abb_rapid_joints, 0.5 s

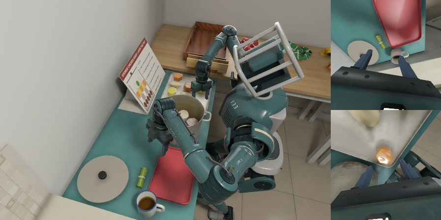R joints 121 62 -119 140 -73 72 124, 273 -185 91, -10 15 -98, -79 -61 -1, 75. L joints 142 58 -121 114 109 -97 103, 396 300 236, 10 15 -98, -81 58 1, 74. Torso joints 262. Base. Camera 252 782 985, 16 -67 -73, -97 -26 3
T_ROB_R: MoveAbsJ [121.5,61.6,-119.4,140.3,-73.1,71.8,124.0], vmax, fine, tool0;
T_ROB_R: g_MoveTo 75.5;
T_ROB_L: MoveAbsJ [141.9,58.3,-120.9,113.7,109.2,-96.7,102.6], vmax, fine, tool0;
T_ROB_L: g_MoveTo 73.9;
Set_torso [261.8];
Set_base [0.0,0.0,0.0];

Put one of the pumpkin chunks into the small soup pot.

T_ROB_R: MoveAbsJ [113.3,59.4,-123.6,139.4,-83.8,65.8,126.0], vmax, fine, tool0;
T_ROB_R: g_MoveTo 70.5;
Set_base [-0.2,-0.1,0.0];
